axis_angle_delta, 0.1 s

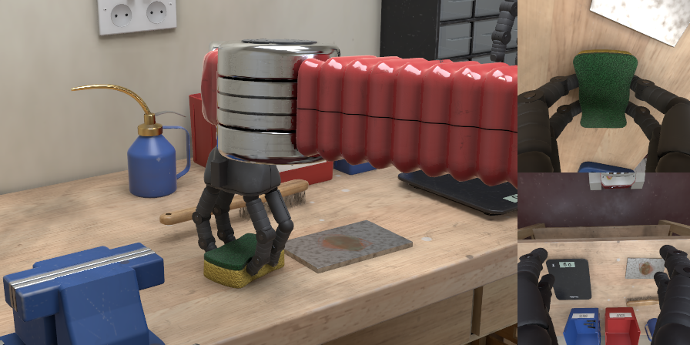R 473 -121 282, 0 0 -100, 0 100 0, 126, tips 18 -74 147, 18 74 147, -18 74 147, -18 -74 147. L 662 207 26, 0 0 -100, -96 -29 0, 47, tips 18 32 146, 18 -30 146, -18 -30 146, -18 31 146. Camera -183 748 459, 79 -53 -31, -56 -83 -1

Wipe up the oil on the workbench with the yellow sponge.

right rotation: -0.05 -1.00 0.03 0.1
left position: 0.0 0.0 0.6; gripper: 3.3; thumb: 0.0 -0.4 0.0; index: 0.0 0.3 0.0; middle: 0.0 0.3 0.0; ring: 0.0 -0.3 0.0
